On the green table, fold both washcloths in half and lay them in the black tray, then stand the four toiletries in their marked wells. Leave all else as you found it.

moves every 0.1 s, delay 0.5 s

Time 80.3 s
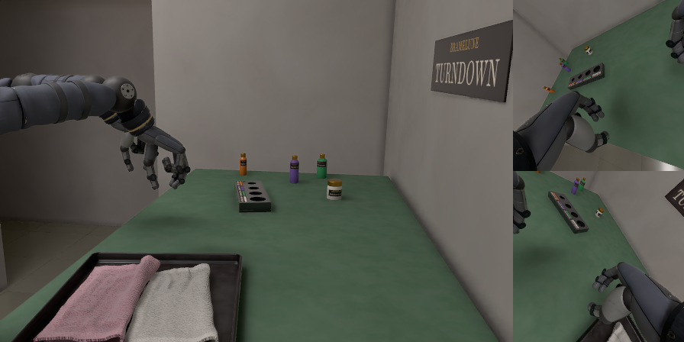C513 R445562502497600498586504551026t515526624i524568625m506568625r490540566l479539559e375520428 L419562546497600498414496449026t515474624i523433626m507432625r490460566l478461560e333515582

B529500519
B535501522
R500500501 L501501502 B542501525
L501501502 B547501526
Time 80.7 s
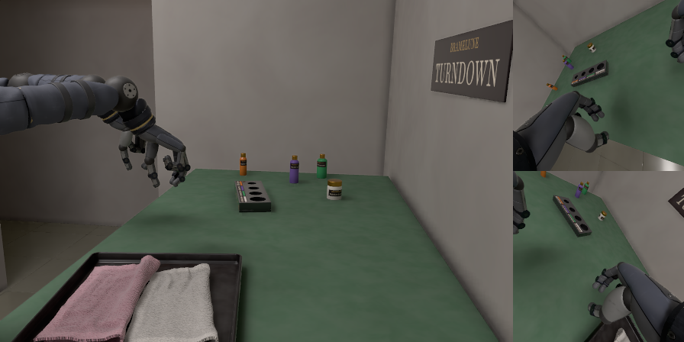C513 R446562504497600498585503552026t515526624i524568625m506568625r490540566l479539559e377520430 L418562548497600498415497448026t515474624i523433626m507432625r490460566l478461560e333515584

B552501527
R501501501 B556502530
B560502533
B563502534
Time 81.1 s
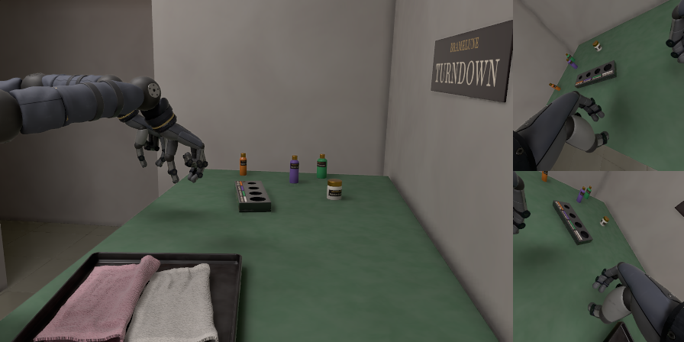C513 R456563517497600498583503556026t515526624i524568625m506568625r490540566l479539559e390520439 L427562559497600498417497444026t515474624i523433626m507432625r490460566l478461560e339515591

B567502534
B569502536
L500500501 B571503537
B571503538
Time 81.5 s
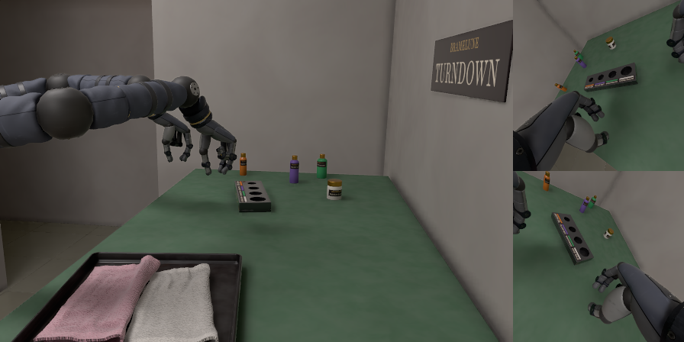C513 R474562541497600498578504563026t515526624i524568625m506568625r490540566l479539559e414520458 L441563581497600498422496437026t515474624i523433626m507432625r490460566l478461560e351515605

B572503537
B571503536
B570503536
B568503534
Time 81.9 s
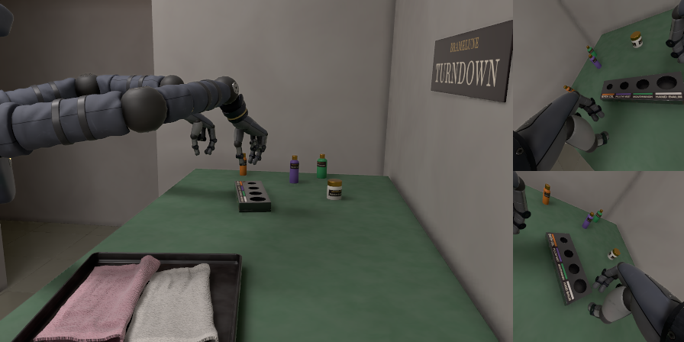C513 R494563573497600498571504570026t515526624i524568625m506568625r490540566l479539559e443520485 L458563610497600497429496430026t515474624i523433626m507432625r490460566l478461560e365515624

B566502532
B563502531
B560502531
B556502529
